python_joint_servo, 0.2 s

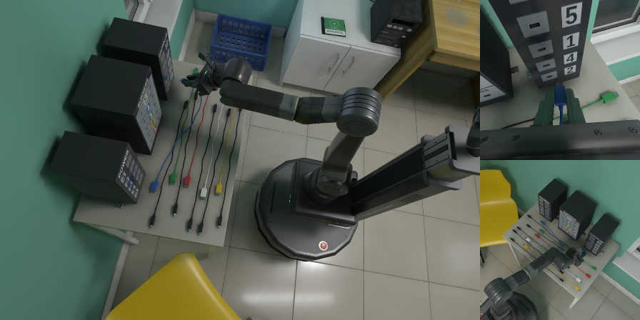R joints 9 22 78 -7 31 10, 674 -173 879, 74 -18 -65, -24 -97 0, 17. Torso joints 127. Base. Camera 486 435 1754, -4 -37 -93, -98 -17 11
arm.servo_j([0.150, 0.384, 1.355, -0.131, 0.539, 0.169])
arm.gripper.move(0.017)
torso.move(0.127)
base.move(0.000, 0.000, 0.000)

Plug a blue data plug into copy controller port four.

arm.servo_j([0.186, 0.416, 1.263, 0.111, 0.598, -0.145])
arm.gripper.move(0.000)
